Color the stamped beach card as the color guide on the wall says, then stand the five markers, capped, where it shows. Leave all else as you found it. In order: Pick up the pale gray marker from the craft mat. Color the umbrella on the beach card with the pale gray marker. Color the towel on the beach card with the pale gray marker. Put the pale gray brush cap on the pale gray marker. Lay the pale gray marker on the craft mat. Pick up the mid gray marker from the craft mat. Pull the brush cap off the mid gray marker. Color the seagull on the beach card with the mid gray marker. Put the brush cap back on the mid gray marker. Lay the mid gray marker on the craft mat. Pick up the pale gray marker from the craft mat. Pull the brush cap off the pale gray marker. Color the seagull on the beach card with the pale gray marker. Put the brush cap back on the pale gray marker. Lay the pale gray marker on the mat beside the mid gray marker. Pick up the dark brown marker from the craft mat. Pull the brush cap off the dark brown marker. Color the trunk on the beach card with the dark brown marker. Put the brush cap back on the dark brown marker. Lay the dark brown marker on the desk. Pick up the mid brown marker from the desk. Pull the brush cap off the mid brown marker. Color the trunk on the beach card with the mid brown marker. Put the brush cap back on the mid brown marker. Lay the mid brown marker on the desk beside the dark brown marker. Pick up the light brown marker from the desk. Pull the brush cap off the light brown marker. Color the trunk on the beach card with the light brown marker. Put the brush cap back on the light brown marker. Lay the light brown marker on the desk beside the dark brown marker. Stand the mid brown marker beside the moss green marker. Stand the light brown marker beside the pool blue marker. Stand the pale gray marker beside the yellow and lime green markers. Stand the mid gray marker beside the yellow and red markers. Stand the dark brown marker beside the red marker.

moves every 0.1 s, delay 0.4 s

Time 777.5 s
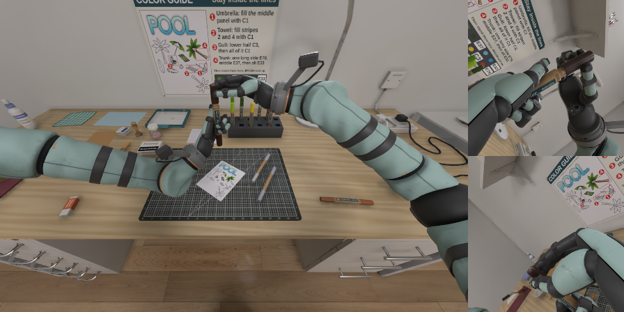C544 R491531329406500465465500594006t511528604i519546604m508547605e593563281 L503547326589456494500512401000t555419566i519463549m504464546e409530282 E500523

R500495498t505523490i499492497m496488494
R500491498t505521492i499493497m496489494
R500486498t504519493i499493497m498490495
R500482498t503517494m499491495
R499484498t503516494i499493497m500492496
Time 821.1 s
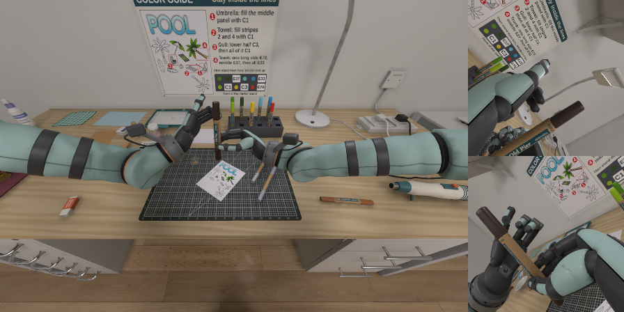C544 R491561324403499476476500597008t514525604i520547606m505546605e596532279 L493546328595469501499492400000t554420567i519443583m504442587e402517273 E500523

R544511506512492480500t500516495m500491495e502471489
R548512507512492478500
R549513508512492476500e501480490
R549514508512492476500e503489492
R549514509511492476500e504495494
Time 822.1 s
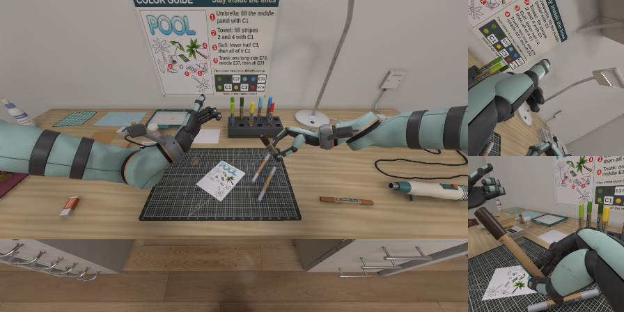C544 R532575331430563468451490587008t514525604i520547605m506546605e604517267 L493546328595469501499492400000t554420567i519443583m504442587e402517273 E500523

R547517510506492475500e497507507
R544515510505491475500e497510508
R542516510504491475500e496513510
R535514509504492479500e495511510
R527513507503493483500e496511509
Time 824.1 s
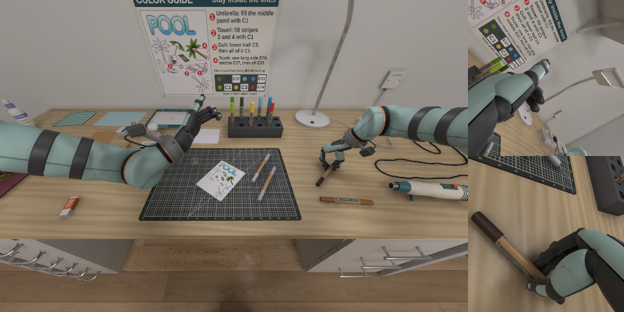C544 R586604343521596480432529567012t514523605i520549606m506548606e604526271 L493546328595469501499492400000t554420567i519443583m504442587e402517273 E500523

Ri500505500
R500499499i500504500
Ri500504500m499501500
hold
hold
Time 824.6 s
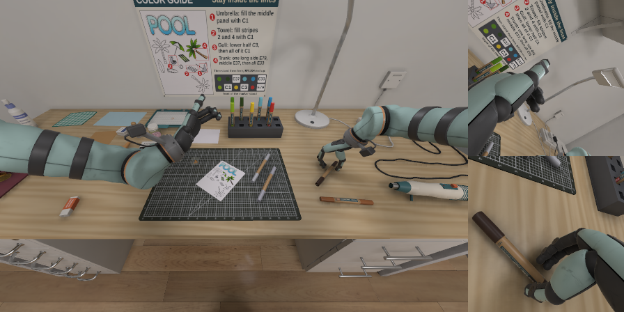C544 R586604344521596480432529567030t513517605i520558605m506560605e604526271 L493546328595469501499492400000t554420567i519443583m504442587e402517273 E500523

hold
R500495499i500503501 L500499500501500499500
R500489499 L500500502504499497500
R499480499501500500500i500500501 L499501504507498495500
R497473500502500501500t500499500i500499500 L499503505510497493500
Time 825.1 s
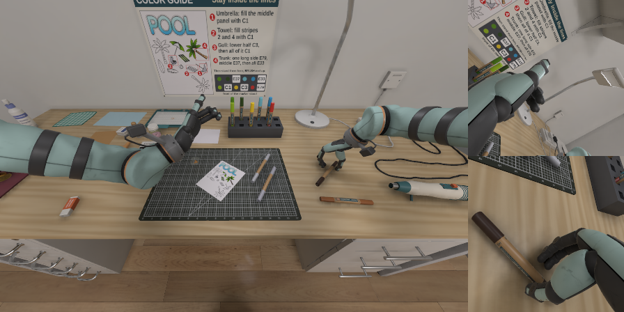C544 R586604344521596480432529567030t513518605i520560605m505561605e604526271 L493546328595469501499492400000t554420567i519443583m504442587e402517273 E500523

R492476503506502505500i500498500 L499503506511497492500
R487483506511505509500 L499503507510497493500
R485487507513506511500 L499502505508497495500
R485490508513506512500 L499501502505498496500
R484491508513505513500
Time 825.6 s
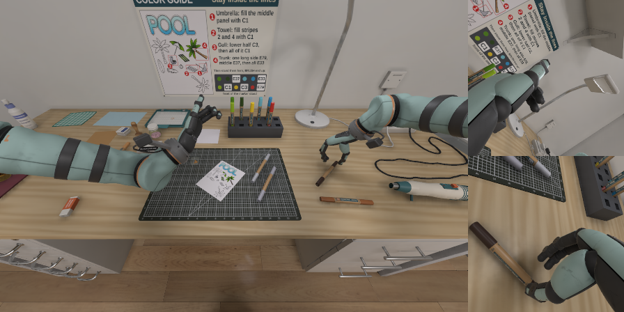C544 R585595344519597482432526568031t513518605i520562606m505561605e605523269 L493547330592461500502504400000t554420567i519443583m504442587e403523276 E500523

R484491508514505513500
R484492508514506512500
R484492507513506512500
R485492506513506513500
R486493505512506513500
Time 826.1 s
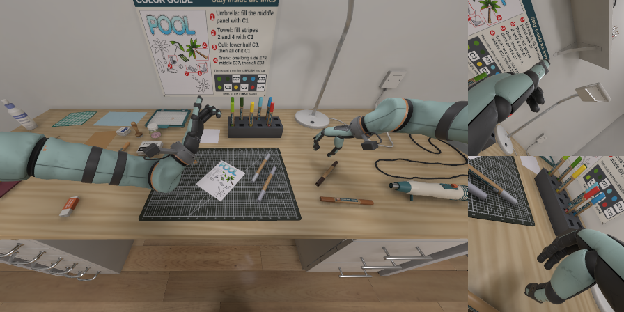C544 R576590350497600506438494578031t513517605i520561606m505561605e611524264 L493548333589454499506514401000t554420567i519443583m504442587e406531280 E500523

R485494504512506513500
R486493504512507514500
R487493502511507514500
R488494500510507514500
R490494497508508515500
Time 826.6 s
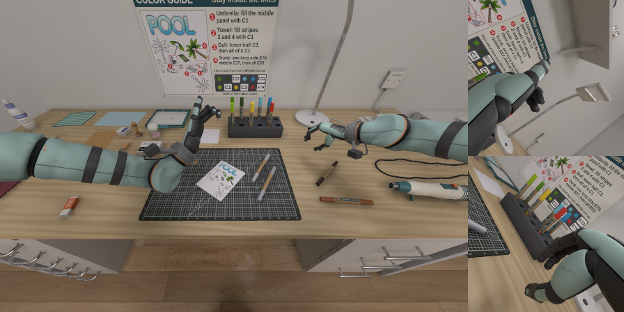C544 R567586355476592531453461579031t513517605i520561606m505561605e616529260 L493548333589454499506514401000t554420567i519443583m504442587e406531280 E500523

R494494493506509515500
R502496483501511513500e509511488
R511499473496512510500e512497480
R519502467490510505500e511483477
R525504464486509499500e508474475 Le501502501
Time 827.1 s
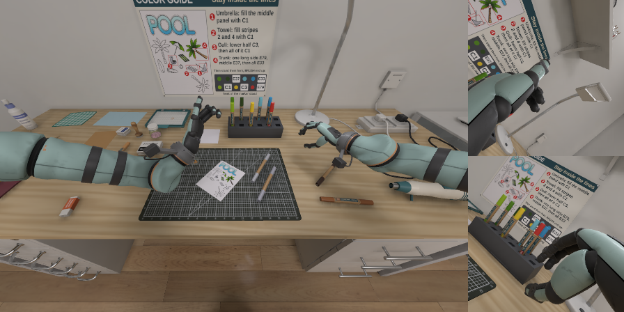C544 R561583356459576551479438575031t513517605i520561606m505561605e620540258 L493548333589454499506514401000t554420567i519443583m504442587e406531280 E500523

R526505465484508495500
R527505467483506493500
R527506469483505492500
R526505470484505491500
R525505471485504489500
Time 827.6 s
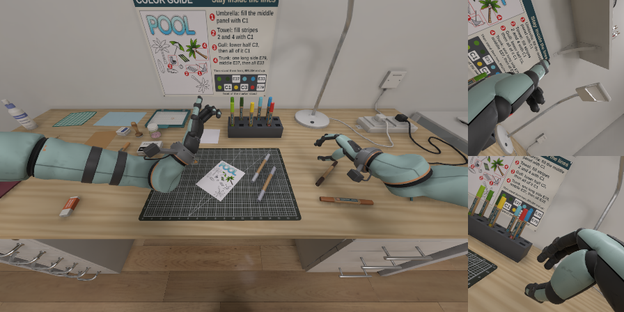C544 R569584343461578550500446584031t513517605i520561606m505561605e626535245 L493548333589454499506514401000t554420567i519443583m504442587e406531280 E500523

R524506472485503489500
R523506473485503489500
R523505475485504489500
R519503478487503491500
R515502483490502493500
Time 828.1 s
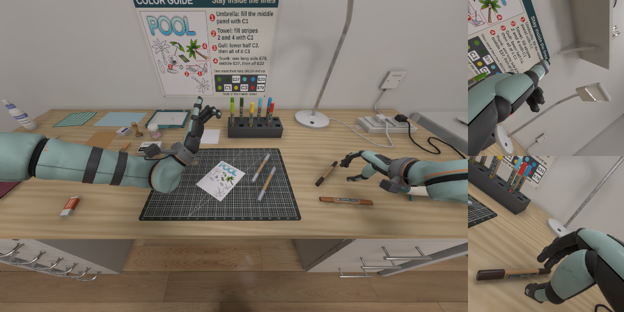C544 R586590324481595525504476597031t513517605i520561606m505561605e629528231 L493549333589454499506514401000t554420567i519443583m504442587e406531281 E500523

R510501489494501494500
R506500493496501496500
R503499496
hold
hold
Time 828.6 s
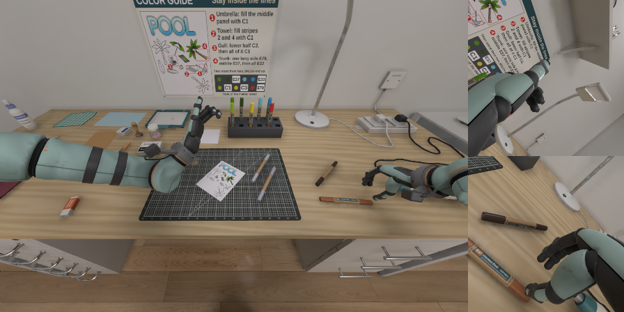C544 R597593311498600502508498600031t513517605i520561606m505561605e630528223 L493549333589454499506514401000t554420567i519443583m504442587e406531281 E500523

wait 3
L498499499
hold
L499498499
hold
hold
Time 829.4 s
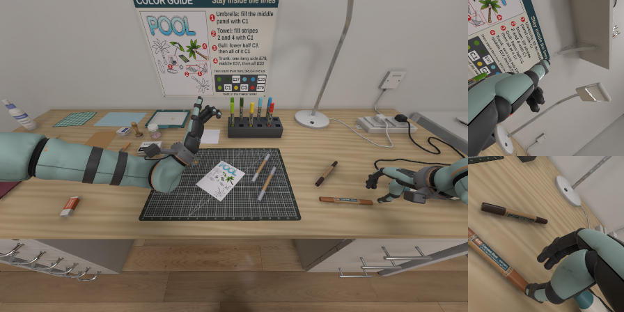C544 R599594310500600500508500600031t513517605i520561606m505561605e630528223 L493549333589454499506514401000t554420567i519443583m504442587e406531281 E500523

R499502499
R499507500
R498514500
R498520499
R498519499
R499514499
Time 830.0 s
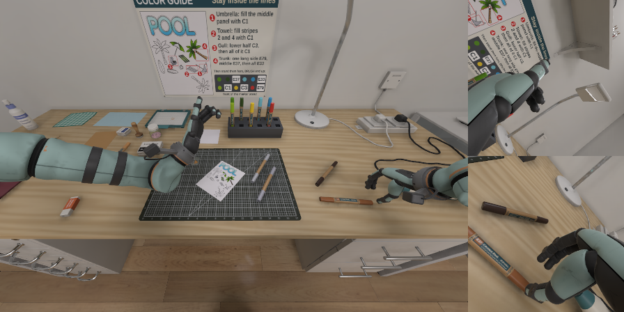C544 R598594310500600500508500600031t513517605i520561606m505561605e630528223 L493548333589454499506514401000t554420567i519443583m504442587e405531281 E500523

R499511499
R499507499
R499503499
hold
R500503499
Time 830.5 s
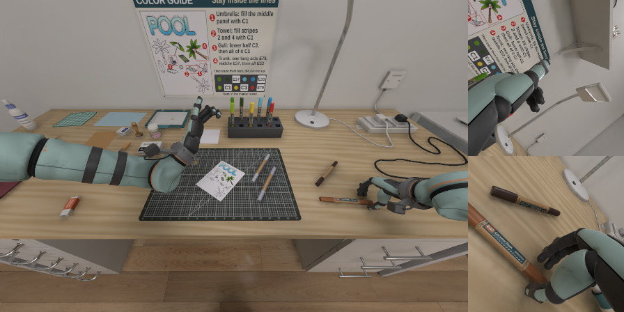C544 R598605310500600500508500600031t513517605i520561606m505561605e630529227 L493549333589454499506514401000t554420567i519443583m504442587e405531281 E500523

Rm501501500
Ri501500499
R500501499t501500500
R500500499t501503500i500496500m500497500
Rt501505500m500495500
Ri500496500
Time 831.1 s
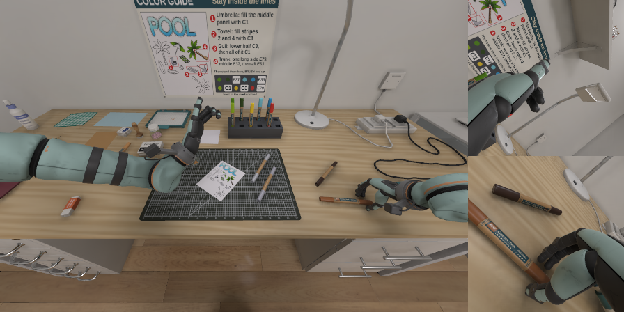C544 R598606311500600500508500600031t512517605i520561606m505561605e630529229 L493549333589454499506514401000t554420567i519443583m504442587e406531281 E500523

Ri500495500m500495500
Rt500506500i500495500m500495500
Ri500495500m500495500
Rt500506500i500495500m500495500
Rt500507499i500495500m500495500
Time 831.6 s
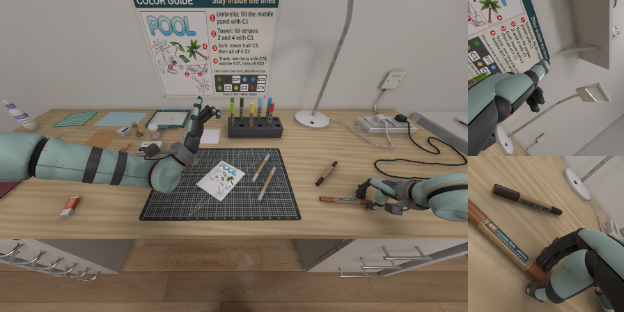C544 R598605310500600500508500600026t512519605i520558605m506557605e630529229 L493549333589454499506514401000t554420567i519443583m504442587e406531281 E500523

Rt501509499i500495500m500495500
Ri500494500m500495500
Ri500494500m500495500
Rt501505499i499498499m500498499
Rt501511497i499497498m499497498
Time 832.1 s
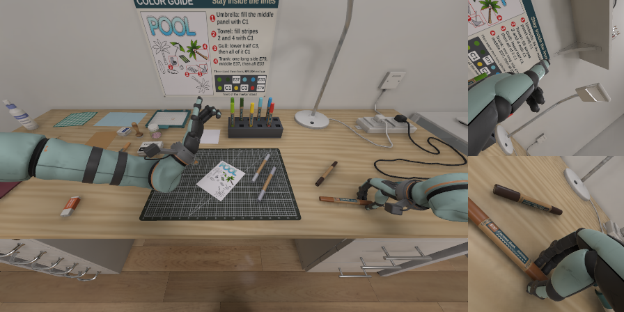C544 R598605310500600500508500600016t512521605i520550605m506550605e630529229 L493549333589454499506514401000t554420567i519443583m504442587e406531281 E500523

Rt502517495i498495497m499495497
Rt502519494i498493497m499494496
Rm500493496
Ri499492497m500493497
hold
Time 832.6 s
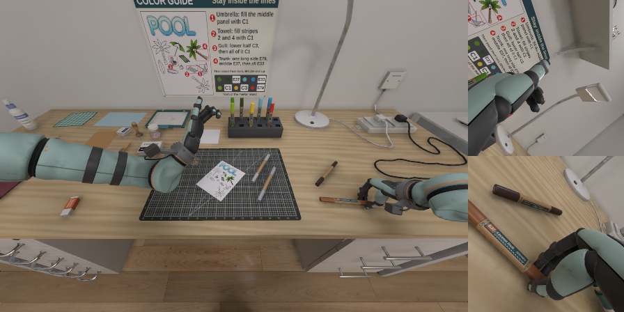C544 R598605310500600500508500600012t512523605i520548606m506547605e630529229 L493549333589454499506514401000t554420567i519443583m504442587e406531281 E500523

hold
hold
hold
R500495499 L499498499500500501500
R500488499500499500500 L499497499499501501500
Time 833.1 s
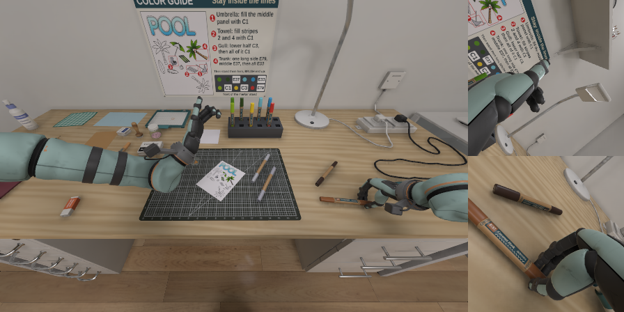C544 R598605310500600500508500600010t512524605i520547605m506547605e630529229 L493549333589454499506514401000t554420567i519443583m504442587e406531281 E500523

R498475501501498499500 L500496498498501501500
R494465504503497498500 L499496498498501501500
R484462513508490495500 L499497498
R473463524513482492500 L499498499499500501500
R466465529516478491500
R463465529518477490500
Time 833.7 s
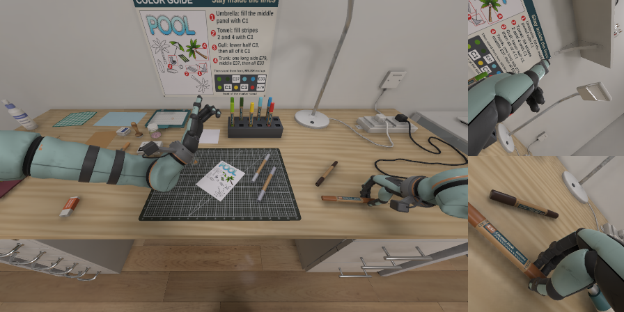C544 R598600310500600500507500600010t512525605i521547605m506547605e630528226 L493548333590456499505512401000t554420567i519443583m504442587e405530280 E500523

R462466527519476490500e491491523
R461468524519476491500 L499498498
R461469520519476491500
R460471517520476492500
R460472515520476493500
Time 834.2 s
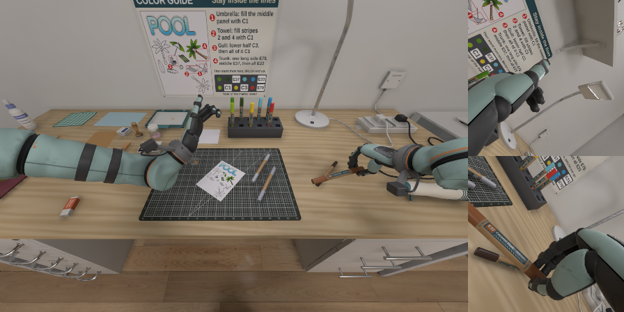C544 R584581324511596526473477594010t512525605i521547605m506547605e628526232 L493548333590457499504511401000t554420567i519443583m504442587e405529279 E500523

R459473512520476493500
R458474509520476493500
R457475506520476493500
R456476502521477493500
R456477500522477494500
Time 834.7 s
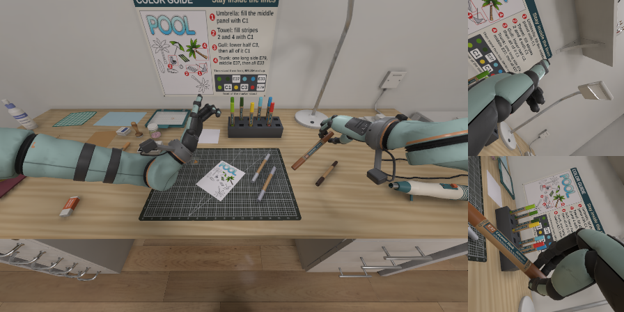C544 R564565336507580560434458563010t512525605i521547605m506547605e624522242 L493547333590457499504511401000t554420567i519443583m504442587e405528279 E500523

R455479497522477494500
R453480494522478494500
R452481490523479494500t502516495m499492496
R451482488523479493500
R451484485522479493500
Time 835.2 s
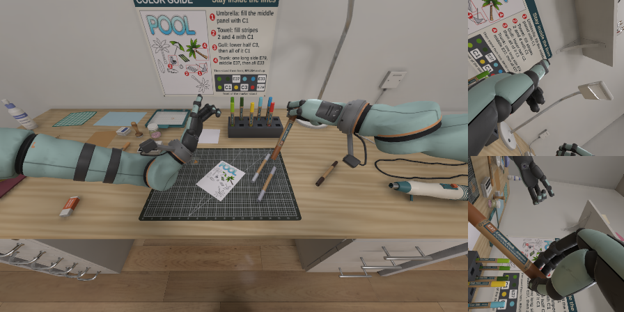C544 R536550341480548585410456503010t512525605i521547605m506547605e620528254 L493547333590457499504511401000t554420567i519443583m504442587e405528279 E500523

R452486482522481494500
R458488482519484495500
R467490485515487496500
R478493489510491497500
R487495494506495499500
